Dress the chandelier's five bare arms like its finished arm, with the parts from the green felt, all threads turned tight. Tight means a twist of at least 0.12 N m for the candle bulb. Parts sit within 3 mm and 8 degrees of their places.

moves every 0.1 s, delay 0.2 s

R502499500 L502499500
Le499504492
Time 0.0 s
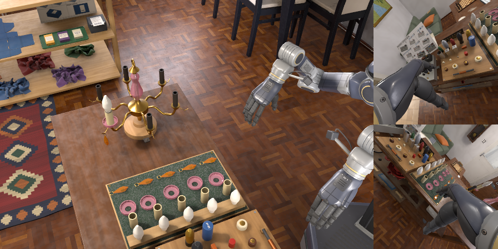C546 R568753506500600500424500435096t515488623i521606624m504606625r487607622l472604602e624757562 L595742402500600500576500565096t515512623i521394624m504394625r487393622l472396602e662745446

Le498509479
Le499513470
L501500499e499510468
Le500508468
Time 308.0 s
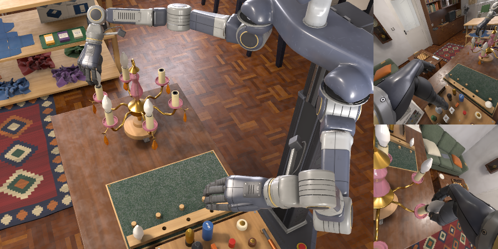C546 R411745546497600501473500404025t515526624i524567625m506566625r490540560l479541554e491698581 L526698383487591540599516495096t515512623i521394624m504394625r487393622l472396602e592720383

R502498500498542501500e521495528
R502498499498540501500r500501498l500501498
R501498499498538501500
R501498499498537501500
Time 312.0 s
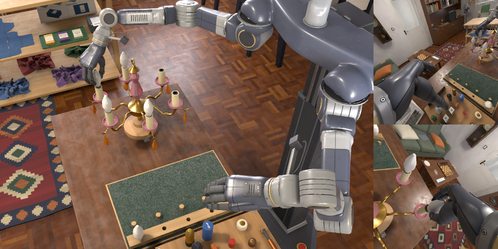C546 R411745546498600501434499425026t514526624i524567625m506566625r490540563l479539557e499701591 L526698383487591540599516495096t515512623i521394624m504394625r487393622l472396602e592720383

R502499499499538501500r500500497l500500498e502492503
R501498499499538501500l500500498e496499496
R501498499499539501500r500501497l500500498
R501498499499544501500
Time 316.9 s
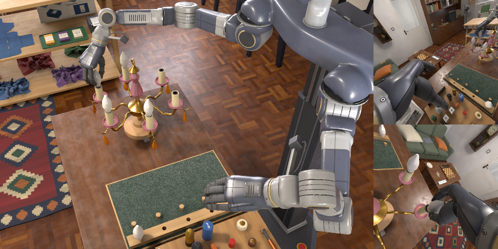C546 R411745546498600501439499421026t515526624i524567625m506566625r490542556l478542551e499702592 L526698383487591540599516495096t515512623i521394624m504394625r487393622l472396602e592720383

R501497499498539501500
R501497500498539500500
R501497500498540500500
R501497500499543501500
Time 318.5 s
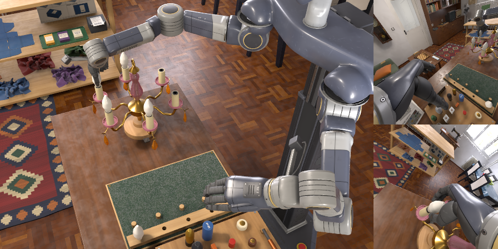C546 R411745545496600501471498596032t514523624i524569625m506570626r490543556l478542551e485691566 L526698382487591540599516495096t515512623i521394624m504394625r487393622l472396602e592720383

R502501501501447499500i500501500m500502499r500498503l501498503e526501545
R502501501501447499500t501500500r500499503l500499503
R502500501501448499500r500499506l501498505e525504532
R501500500501453500500r500499505l500499503e519503522
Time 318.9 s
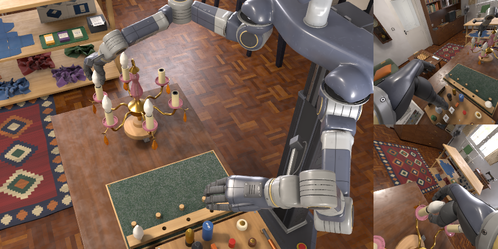C546 R411745545497600501413497550038t514520624i524572625m506573626r490542557l478541552e494691586 L526698383487591540599516495096t515512623i521394624m504394625r487393622l472396602e592720383

R500499500500460500500r500500504l500500503
R501499501500463500500r500500502l500500502
R501500501500463500500r500500502
R501500501500463500500l501500501
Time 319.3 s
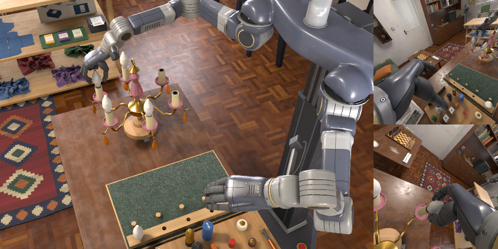C546 R411745545498600502402498480038t515520624i524573625m506574625r490541563l478540557e502693596 L526698383487591540599516495096t515512623i521394624m504394625r487393622l472396602e592720383

R501500500501462500500t500504500i500496500m500496500r500499502l501500501e489513486
R501500501502459499500i500495500
R500499501502457499500t500504500i500495500m500495500
R501499499501462500500t500503500i500499500m500495500
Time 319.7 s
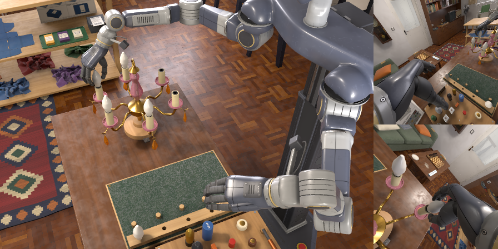C546 R411745546497600501428499430036t515521624i524572625m506573625r490540566l479539559e501701594 L526698383487591540599516495096t515512623i521394624m504394625r487393622l472396602e592720383

R502499499500472501500t500500501m500495500
R502499500500489501500t500505499i499496499m500499499r500500499
R502499501500507500500t500515496i499492498m500496498r500500497l500500498e504500507
R502499502500524500500t501524493i499489497m500493497
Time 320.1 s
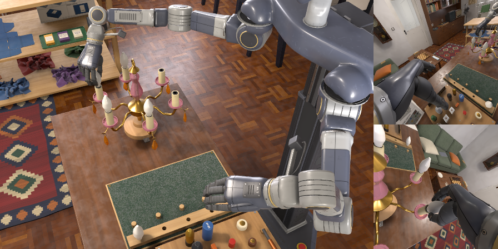C546 R411745545497600500476500403030t516523625i524569626m506567625r490540566l479539559e491700580 L526698383487591540599516495096t515512623i521394624m504394625r487393622l472396602e592720383

R501499501500537500500t502523493i499489497m500491497r500500497l501500497e523504532
R501498500499542501500t503523493i498488497m499489496r500500497
R501498500498541501500r500500497l501501498
R501498499498538501500r500500497l500500498e511485514
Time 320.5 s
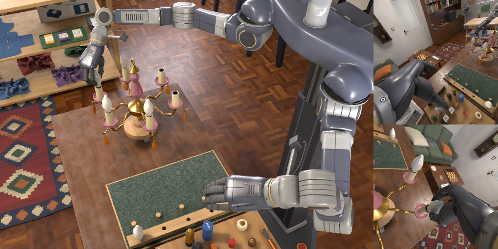C546 R411745546498600501447500415026t514526624i524567625m507567625r490540563l479539557e498701590 L526698383487591540599516495096t515512623i521394624m504394625r487393622l472396602e592720383

R501498500499537501500r500500497l500500498
R501498500499538500500e500495500
R501498500498539500500r500501497l500501498
R501498500498542501500
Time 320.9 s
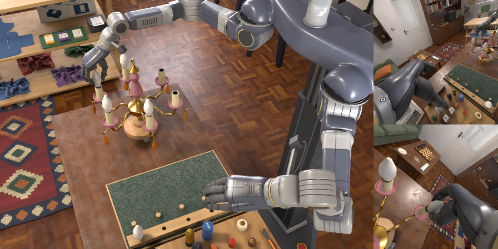C546 R411745546497600501408498460026t514526624i524567625m506567625r490540560l479540554e503695597 L526698383487591540599516495096t515512623i521394624m504394625r487393622l472396602e592720383

R501498500499546501500
R501498500499549500500t504522493i499487496r500501499l500501499
R500498500499552500500e471495459
R500498500499554500500
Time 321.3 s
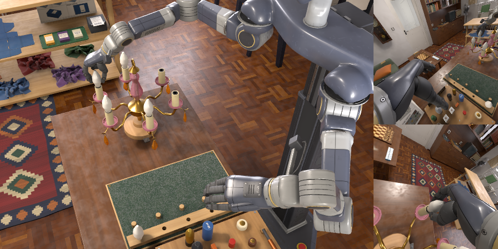C546 R411746546497600500403497523026t514526624i524567625m506567625r490540557l479541552e499694592 L526698383487591540599516495096t515512623i521394624m504394625r487393622l472396602e592720383

R501498500499555501500t504523493i498488497m500490497r499502499e472498445
R501498500499549501500t503514496i499493498m500494498r500501500
R501498500499535500500t501503500i500499500m500499500r500499500
R502498500499518499500t501499500i500502500m500501500
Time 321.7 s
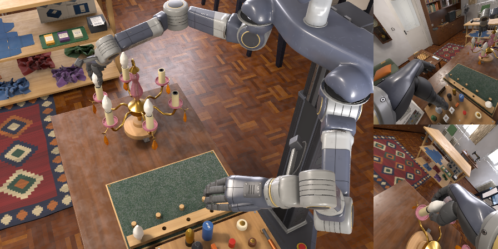C546 R411746546497600500450498586026t514525624i524566625m506567625r490542556l478542551e487693573 L526698383487591540599516495096t515512623i521394624m504394625r487393622l472396602e592720383

R502498500500499499500t501498500i500503500m500502500
R502498500501481499500t501497500i500504500m500503500
R502499501501462500500t501497500i500503500m500503500e513496539
R502501501501450499500m500502499
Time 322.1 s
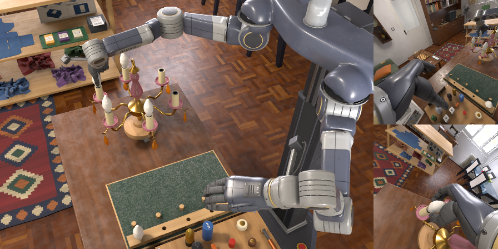C546 R411745545497600501476499597031t513523624i524569626m506569625r490541557l478542551e484693564 L526698382487591540599516495096t515512623i521394624m504394625r487393622l472396602e592720383

R503501501501447499500i500502500r500500502l500499501
R502499501501447499500m500501500r500501504l501498503e526502542
R501500501501447499500i499501500r500499505l501498506
R501500500501450500500t501500500r500499503e521503526
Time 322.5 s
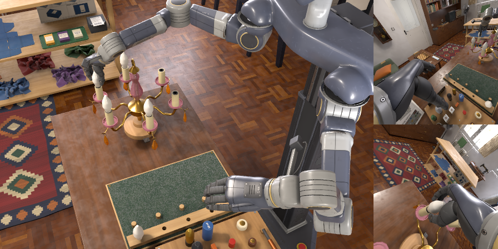C546 R411745545497600501420497560036t514520624i524572626m506572625r490541557l478541552e492693583 L526698383487591540599516495096t515512623i521394624m504394625r487393622l472396602e592720383

R501499500500455500500r500500502
R501499501500460500500r500500502l500500502
R500500501500462500500l500500502e505515503
R500500501500461500500r500500502
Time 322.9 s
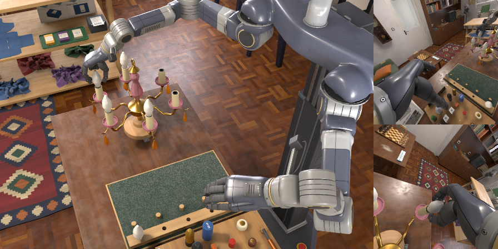C546 R411745545498600501401498488037t515520624i524573626m506573625r490540562l479539557e502695596 L526698383487591540599516495096t515512623i521394624m504394625r487393622l472396602e592720383

R500499501500461500500i500499500r500500503l500500501
R501500500501460500500t500504500i500495500m500495500
R501500500502457500500i500495500
R501499500502459500500t500504500i500494500m500495500
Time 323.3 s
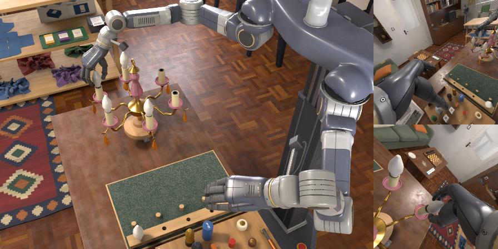C546 R411745546497600500424498435037t515520624i523573626m506573625r490540565l479539559e502701595 L526698383487591540599516495096t515512623i521394624m504394625r487393622l472396602e592720383

R502498500501468500500t500501500i500499500m500496500
R502498500500479500500t500506499i500496499m500498499r500500499
R502499500500490500500t501516497i499493498m500495498r500500497l500500498
R502499501t501524493i499489497m500491496l501500497
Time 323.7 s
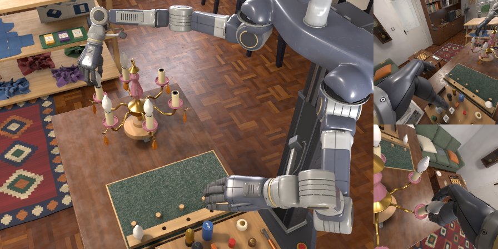C546 R411745545497600500472500404030t515523624i524568626m506567625r490540566l479539559e492701581 L526698383487591540599516495096t515512623i521394624m504394625r487393622l472396602e592720383

Rr500500497
Rt501523493i498487496m500489496r500500497l501501497
R502498499501503500500e501497503
R502498499500510500500r500500497l500500498
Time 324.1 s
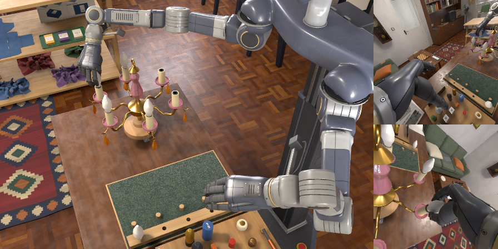C546 R411746546497600500481499402026t516526624i524567625m506567625r491540563l479539557e490699578 L526698383487591540599516495096t515512623i521394624m504394625r487393622l472396602e592720383

R502498500500519501500r500500497l500500498
R501498501500532501500
R501498501498541501500i499488497r499501498l500501498e524503532
R502498500498542501500
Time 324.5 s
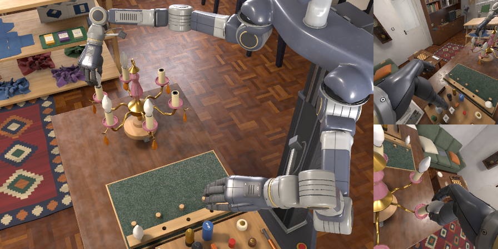C546 R411746546497600501466500406026t515525624i523567625m506567625r491540559l479540554e494701584 L526698383487591540599516495096t515512623i521394624m504394625r487393622l472396602e592720383

R502498500498539501500
R501499499498538501500t503523493r500501499l500501499
R501498499498538500500
R501498500498538500500
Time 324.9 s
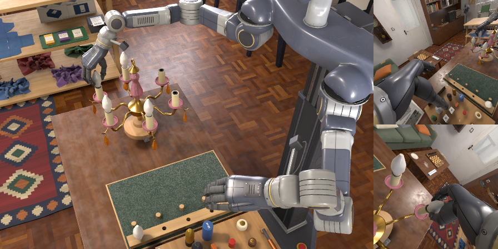C546 R411746546497600501418498443026t514526624i524567625m506567625r490541558l479541552e503700596 L526698383487591540599516495096t515512623i521394624m504394625r487393622l472396602e592720383

R501499499499539500500t504523493r500501499
R501499499499543500500
R501498500499546501500e478490474
R501498500499550501500
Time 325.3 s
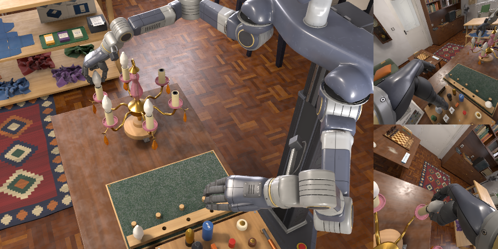C546 R411746546498600501400498498026t514526624i524567625m506567625r490542557l478542551e501694595 L526698383487591540599516495096t515512623i521394624m504394625r487393622l472396602e592720383

R501498500498553501500e470497456
R500498500498554500500
R500498500499554500500t504520494i498489497m500490496r500501500
R501498500499543500500t502509498i499496499m500496499e482500452
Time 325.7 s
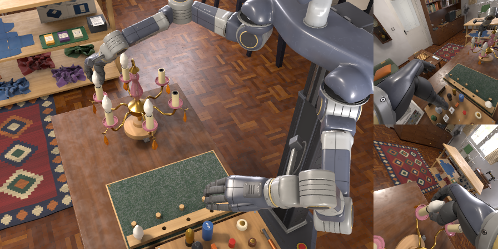C546 R411746546497600500425498567026t514526624i524566625m506567625r490542556l478542551e492691582 L526698383487591540599516495096t515512623i521394624m504394625r487393622l472396602e592720383

R501498500500528500500t501500500i500501500m500501500r500499500
R501498500500508500500t501499500i500502500m500502500r500499500
R502498500500490500500t501498500i500503500m500503500
R502499501500471499500t501497500i500504500m500503500
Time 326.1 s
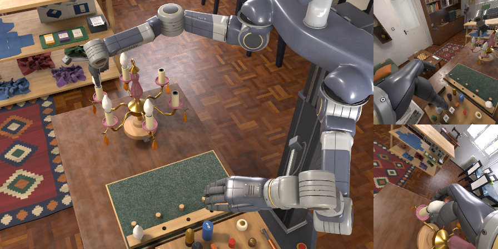C546 R411746546497600501479499598028t513524624i524567626m506568625r490542556l478542551e484692563 L526698382487591540599516495096t515512623i521394624m504394625r487393622l472396602e592720383

R502500501501455499500t501496500i500505500m500504500r500500503l500499501e517497545
R502500501501448499500t501498500r500499504l501497503
R502501501501446499500m500501500l500498505e526500546
R502501500501447499500r500499506l500499503
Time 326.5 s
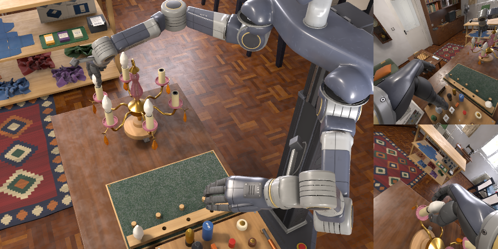C546 R411745545497600501442498582036t514521624i524572626m506572625r490541557l478541552e488691575 L526698382487591540599516495096t515512623i521394624m504394625r487393622l472396602e592720383

R502500500501448500500l500500502e524504532
R501500500501453500500r500500504l501500502
R501499501501459500500e512509513
R501499501500462500500r500500501l500500502
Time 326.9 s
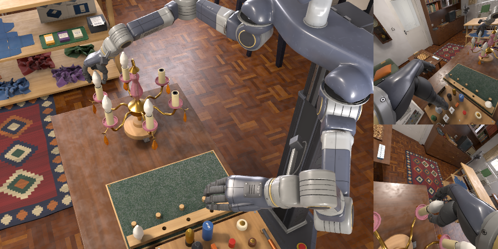C546 R411746545498600501401497514038t515520624i524574626m506573625r490540564l478539556e499691593 L526698383487591540599516495096t515512623i521394624m504394625r487393622l472396602e592720383

R500499501500463500500l500500502
R500500501500463499500
R501500500501463499500t500503500i499496500m500496500
R501500500501460500500t500505500i499494500m500495500e483507479
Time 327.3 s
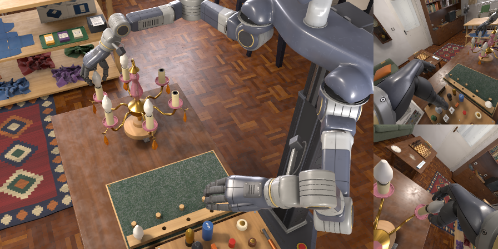C546 R411745546497600501411498455038t515520624i524574626m506573625r490540566l479539558e503697597 L526698383487591540599516495096t515512623i521394624m504394625r487393622l472396602e592720383

R501499501501457500500i500494500m500495500
R501499500501461500500t500504500i500494500m500495500
R502499499501471500500t500504499i500496499m500498499
Rt501513497i499494498m500495498r500500498l500500498
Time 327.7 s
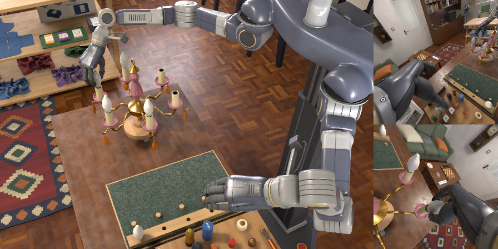C546 R411746546498600501453499412031t515524624i524570626m506569626r490540566l479539559e496701588 L526698383487591540599516495096t515512623i521394624m504394625r487393622l472396602e592720383

R502499501500504501500t502522494i499491497m500492496r500500497
R502499501500521501500t502524493i499490497m500491496l501500497e515504524
R502498501500535500500t502524493i498488497m499489496r500500497
R502498500499541501500r500500497l501501498
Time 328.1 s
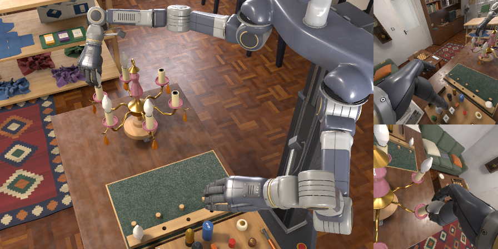C546 R411746546497600500473500404027t515525624i524567625m506567625r491540564l479539558e492700582 L526698383487591540599516495096t515512623i521394624m504394625r487393622l472396602e592720383

R501498499498541501500t503522493l500501498
R501498499498539501500m500489496r500500497l500500498e512487515
R501498500499535501500l500500498
R501498500499530501500t504522493r499501497l500501498e501480503
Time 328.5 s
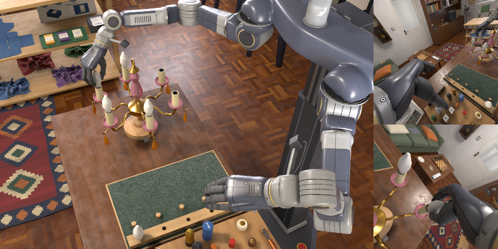C546 R411746546498600501425499434026t514526624i524567625m505567625r491540561l479540555e502700595 L526698383487591540599516495096t515512623i521394624m504394625r487393622l472396602e592720383

R501498500499527501500
R501498500499526500500
R501498500498526500500r500501499l500501499
R501498500499526501500
